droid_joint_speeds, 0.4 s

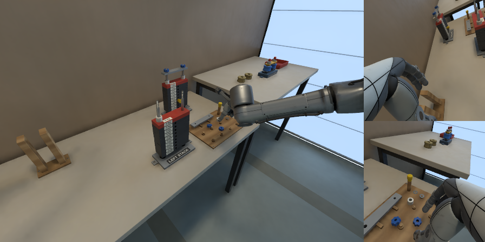R joints 87 72 -104 110 44 -59 138, 733 -340 132, 30 26 -92, 63 -78 -2, 24, tips 14 23 134, 17 79 135, 7 47 80, -11 44 71. L joints 99 106 -75 119 110 -64 12, 536 417 372, -1 0 -100, -91 42 0, 62, tips 12 -12 134, 26 -90 135, 7 -90 135, -11 -43 71. Torso joints 617. Base. Head -11 36. Camera 141 -16 572, 79 -15 -59, -19 -98 0

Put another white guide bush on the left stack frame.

[-0.19, -0.38, 0.01, -0.82, 0.13, 0.22, -0.09, 0.78, 0.000, 0.000, 0.000, 0.000, 0.000, 0.000, 0.000, 0.000, 0.000, 0.000, 0.000, 0.000, 0.00, 0.00, 0.00, 0.00, 0.00, 0.00, 0.00, 0.41, 0.000, 0.000, 0.000, 0.000, 0.000, 0.000, 0.000, 0.000, 0.000, 0.000, 0.000, 0.000, 0.001, 0.000, 0.000, 0.000, 0.00, 0.00]
